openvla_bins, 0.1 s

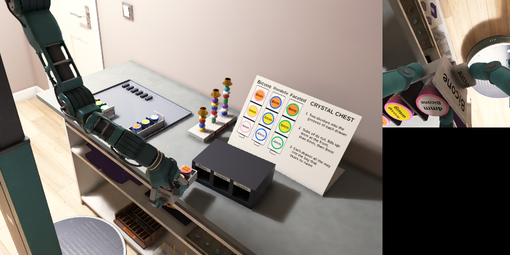R -77 208 1097, 7 71 70, -100 3 6, 63, tips 0 -39 152, 34 20 152, -36 21 155. Base. Camera 1728, 3 -82 -57

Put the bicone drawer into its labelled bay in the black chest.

134 133 130 128 132 130 84 128 128 128 128 128 128 128 128 128 128 128 128
